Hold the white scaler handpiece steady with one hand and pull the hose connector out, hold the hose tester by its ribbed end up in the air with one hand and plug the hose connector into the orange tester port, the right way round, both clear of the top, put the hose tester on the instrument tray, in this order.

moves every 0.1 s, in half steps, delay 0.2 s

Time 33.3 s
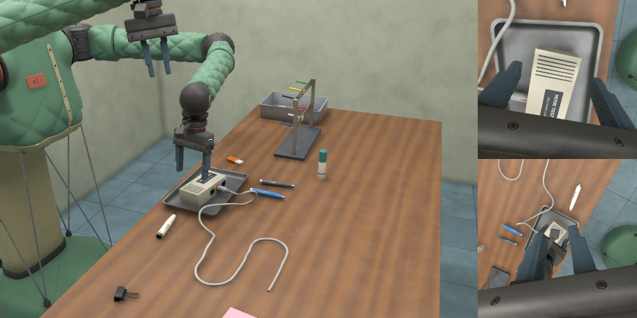C527 R449582510514598486404509472026e334562462 L459663540491599486417500555082e472604674

hold
hold
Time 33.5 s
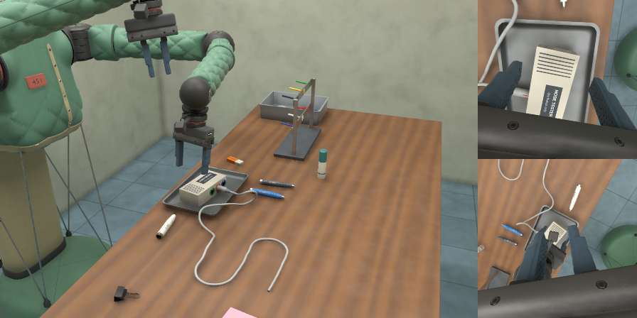C527 R449582510514598486404509472026e334562462 L459660540491599486417500555082e472602675

hold
hold
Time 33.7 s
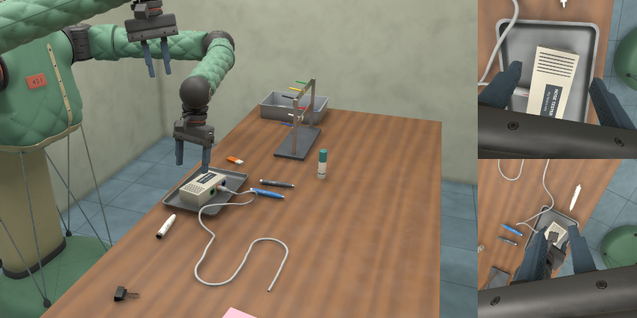C527 R449582510514598486404509472026e334562462 L460659540491599486417500555082e472602675

hold
hold
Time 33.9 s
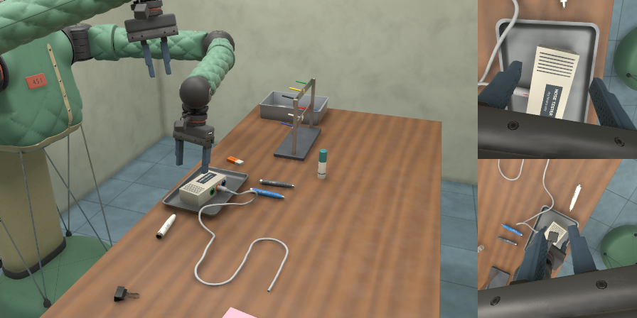C527 R449582510514598486404509472026e334562462 L460659540491599486417500555082e472602675

hold
hold
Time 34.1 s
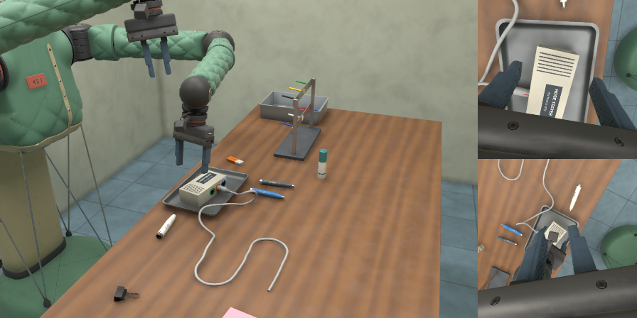C527 R449582510514598486404509472026e334562462 L459659540491599486417500555082e472602675

hold
hold
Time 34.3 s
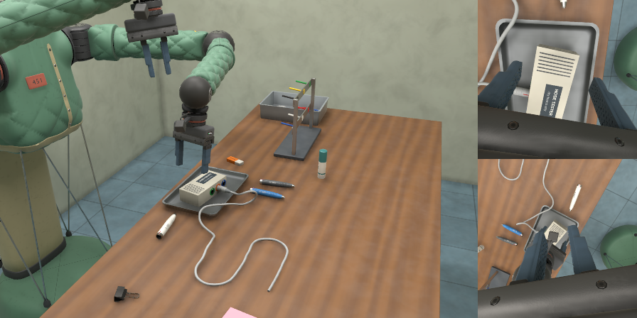C527 R449582510514598486404509472026e334562462 L459659540491599486417500555082e472602675

done
